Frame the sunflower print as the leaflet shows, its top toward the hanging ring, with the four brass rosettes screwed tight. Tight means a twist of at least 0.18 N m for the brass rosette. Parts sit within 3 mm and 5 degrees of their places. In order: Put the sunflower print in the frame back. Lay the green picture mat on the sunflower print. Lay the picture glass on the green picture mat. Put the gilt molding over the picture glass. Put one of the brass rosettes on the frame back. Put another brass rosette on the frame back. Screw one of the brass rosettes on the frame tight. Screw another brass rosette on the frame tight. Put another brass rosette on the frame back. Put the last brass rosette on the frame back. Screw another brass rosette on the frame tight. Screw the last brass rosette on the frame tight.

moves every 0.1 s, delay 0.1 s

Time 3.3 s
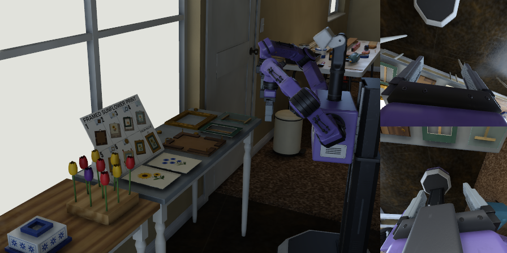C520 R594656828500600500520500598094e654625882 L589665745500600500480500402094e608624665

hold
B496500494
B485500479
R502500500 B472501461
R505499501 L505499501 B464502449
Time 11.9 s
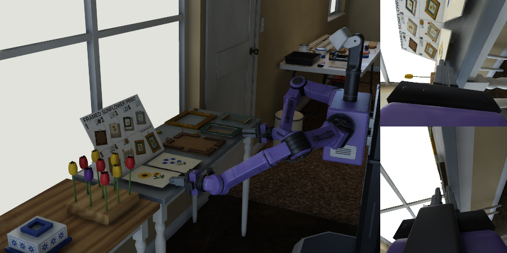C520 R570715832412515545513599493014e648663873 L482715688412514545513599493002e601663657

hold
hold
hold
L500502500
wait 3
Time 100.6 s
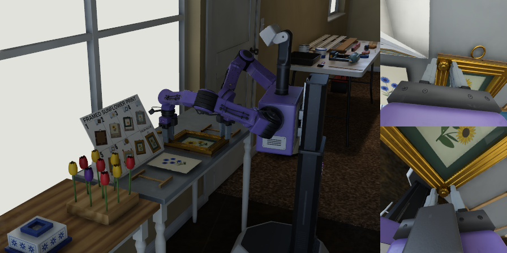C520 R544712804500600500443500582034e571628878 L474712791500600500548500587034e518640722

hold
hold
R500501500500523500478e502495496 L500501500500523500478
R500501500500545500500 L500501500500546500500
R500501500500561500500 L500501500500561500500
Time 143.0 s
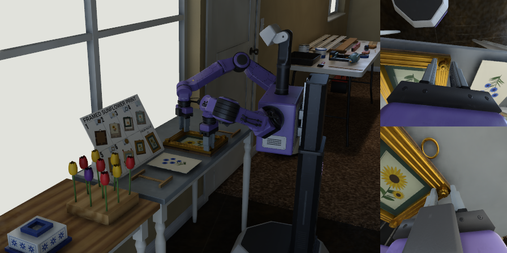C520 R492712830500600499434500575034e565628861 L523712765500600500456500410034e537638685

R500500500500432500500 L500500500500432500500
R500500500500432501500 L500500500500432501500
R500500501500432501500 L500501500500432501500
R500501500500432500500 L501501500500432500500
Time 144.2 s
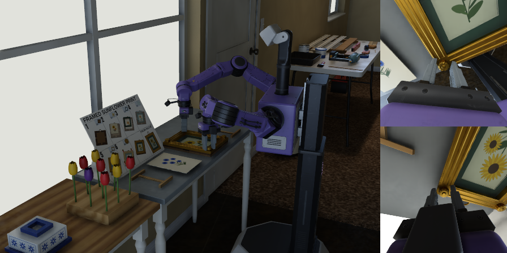C520 R492712830500600500515500401034e563635869 L523712765500600499585500553034e536642684

R500500500499433500500 L500501500500433501500
R500500500500433500500 L500501500500432501500
R500501500500432501500 L500501500500432500500
R500501500500432500500 L500500500500432500500
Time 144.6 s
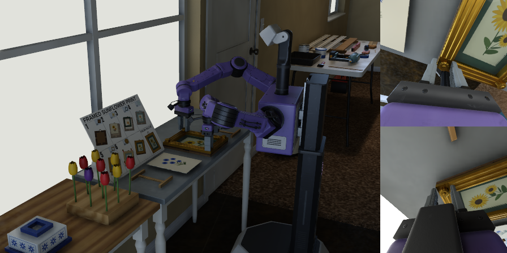C520 R492712830500600500585500447034e563636871 L523712765500600499515501599034e536643683

R500501501500432500500 L500500500500433500500
R500500500500433500500 L500500500500433500500
R500500500499433500500e500502502 L501501500500432500500
R500500500500432500500 L500501500500432501500
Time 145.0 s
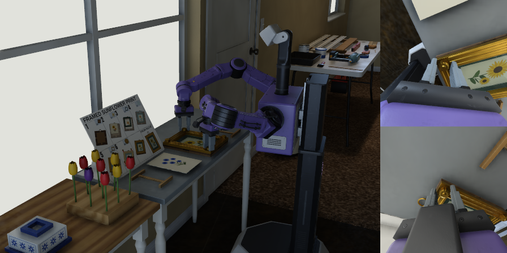C520 R492712830500600500592500540034e562638872 L523712765500600500427500569034e535645683

R500501500500432500500 L500501500500432501500
R501501500500435500500 L500500500500436500500
R501501500500451500500 L501500500500451500500
R500500500500469500500 L500500500500469500500
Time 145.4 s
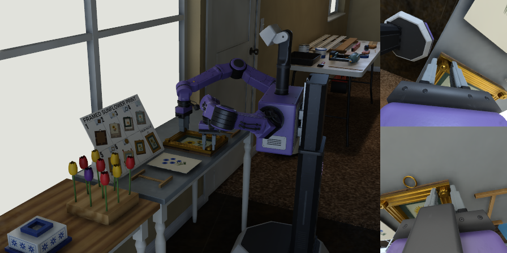C520 R492712830500600500540500592034e562639873 L523712765500600500400500501034e535645683

R500500500500486500500 L500501500500486500500
hold
L500501500500499500500
R500501500
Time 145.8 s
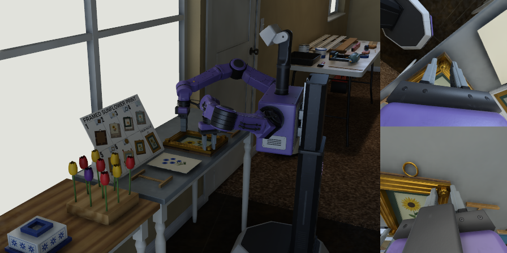C520 R492712830500600500513500599034e562639873 L523712765500600500404500473034e535646683

hold
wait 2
R500500500500524500479 L500500500500524500479
R500500500500548500500 L500500500500548500500
R500501500500564500500e501495497 L500500500500565499500
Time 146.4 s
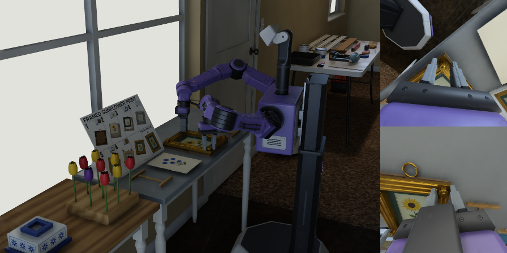C520 R492712830500600500529500596024e562639873 L523712765500600500401500489024e535645683

R500501500500567500500 L501501500500567499500
R500501500500567500500 L501501500500568499500
R500501500500568500500 L501501500500568500500
R500501500500568500500 L501501500500568500500
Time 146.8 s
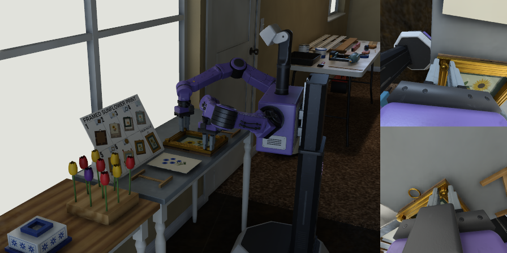C520 R492712830500600499586500551024e562638872 L523712765500600500419500559024e535644683

R500501500500568499500 L501501500500568500500
R499501500500568499500e500495494 L501501500500568500500
R499501500500568499500 L501501500499568500500
R499501500500568500500 L501501499499568499500
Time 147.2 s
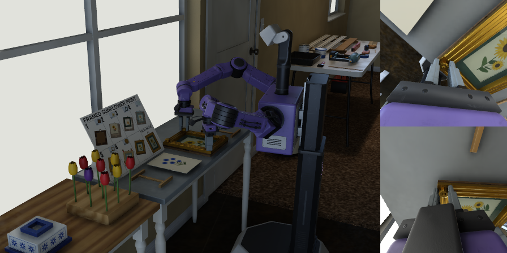C520 R492712830500600499591500458024e563636871 L523712765500600500503500600024e536642684

R499501500500568500500 L501501499499567499500e500500500
R499501500500568500500 L501501499499567499500
R499501501500567499500 L501501499500568500500
R499501501500567499500 L501501499500568500500
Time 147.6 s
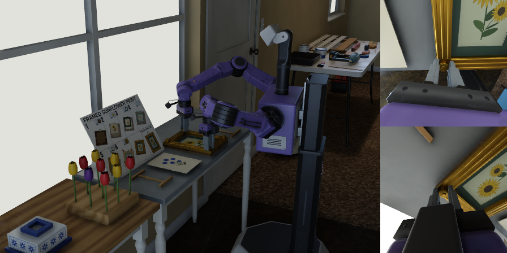C520 R492712830500600499538499407024e563635870 L523712766500600500570500571024e536642684

R499501501500568499500e501494493 L501501498499568499500
R499501501501568500500 L501501498499568499500
R499501501501568500500 L500501498499568500500
R499501502501568500500 L500501498499567500500
